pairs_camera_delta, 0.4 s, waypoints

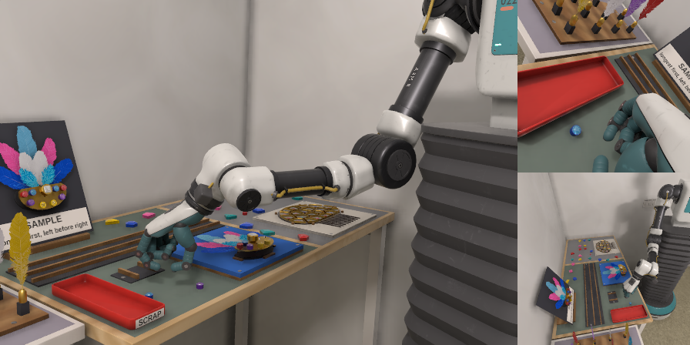R -168 182 944, -3 98 17, -99 -5 11, 8, tips 18 30 106, 18 64 108, 7 43 74, -10 40 66, -22 39 59. Base. Camera 391, 4 -98 -18

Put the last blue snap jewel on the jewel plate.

position x=-25 y=+18 z=-21 rotation rx=+0.0 ry=+13.7 rz=+2.4 grip=+1 thumb thumb_x=+0 thumb_y=+0 thumb_z=+0 index index_x=-1 index_y=+0 index_z=+0 middle middle_x=+0 middle_y=+0 middle_z=+0 ring ring_x=+0 ring_y=+0 ring_z=+0 little little_x=+0 little_y=+0 little_z=+1 | base forward=+0 left=+0 turn_left=+0.0
